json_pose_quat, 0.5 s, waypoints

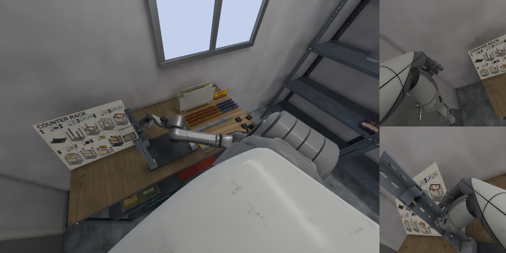R 620 -118 1009, 24 91 -33, 97 -25 1, 18, tips 16 33 134, 25 68 136, 6 67 135, -11 68 132. L 537 442 1433, 0 0 -100, -100 0 0, 104, tips 9 10 133, 25 -112 135, 7 -113 135, -11 -113 131. Base. Head -42 53. Camera 110 -48 1591, 44 -40 -80, -67 -74 0
{"right": {"position": [0.620, -0.118, 1.009], "rotation": [0.351, -0.645, -0.500, -0.459], "gripper": 0.018, "thumb": [0.016, 0.033, 0.134], "index": [0.025, 0.068, 0.136], "middle": [0.006, 0.067, 0.135], "ring": [-0.011, 0.068, 0.132]}, "left": {"position": [0.537, 0.442, 1.433], "rotation": [0.001, 0.707, -0.707, 0.000], "gripper": 0.104, "thumb": [0.009, 0.010, 0.133], "index": [0.025, -0.112, 0.135], "middle": [0.007, -0.113, 0.135], "ring": [-0.011, -0.113, 0.131]}, "base": [0.000, 0.000, 0.000], "head": [-0.732, 0.927]}

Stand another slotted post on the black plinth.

{"right": {"position": [0.548, -0.284, 0.985], "rotation": [0.233, -0.720, -0.516, -0.401]}, "left": {"position": [0.536, 0.442, 1.434]}}
